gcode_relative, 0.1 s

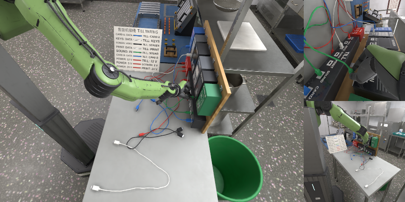R 380 -654 989, 34 -70 -63, 89 46 -4, 1, tips 15 36 124, 16 59 125, 7 46 62, -10 43 56. Base. Camera -178 -756 1628, 52 31 -79, 54 -84 2

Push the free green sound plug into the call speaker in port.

G91 G1 X-0.1 Y0.1 Z0.6 A0.0 B0.0 C0.0 S0.0
